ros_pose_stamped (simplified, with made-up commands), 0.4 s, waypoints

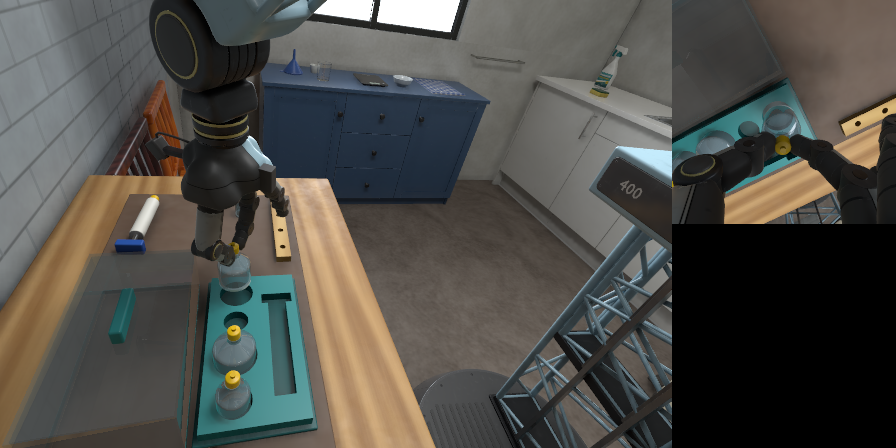R 737 -87 138, -3 -8 -100, -41 -91 9, 10, tips 0 -19 175, 30 106 172, 0 14 177, -30 106 171. Camera 683 320 486, -18 -79 -59, -98 12 14
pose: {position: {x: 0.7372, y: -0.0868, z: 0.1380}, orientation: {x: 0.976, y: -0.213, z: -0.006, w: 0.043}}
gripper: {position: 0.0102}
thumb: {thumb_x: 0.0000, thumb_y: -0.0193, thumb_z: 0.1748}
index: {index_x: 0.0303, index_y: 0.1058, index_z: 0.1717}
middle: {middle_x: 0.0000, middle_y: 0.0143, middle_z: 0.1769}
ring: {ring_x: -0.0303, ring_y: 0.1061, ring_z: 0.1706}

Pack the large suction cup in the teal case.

pose: {position: {x: 0.7354, y: -0.0845, z: 0.1260}, orientation: {x: 0.976, y: -0.212, z: -0.006, w: 0.043}}
gripper: {position: 0.0000}
thumb: {thumb_x: 0.0000, thumb_y: -0.0004, thumb_z: 0.1665}
index: {index_x: 0.0303, index_y: 0.1079, index_z: 0.1707}
middle: {middle_x: 0.0000, middle_y: -0.0140, middle_z: 0.1621}
ring: {ring_x: -0.0303, ring_y: 0.0946, ring_z: 0.1762}
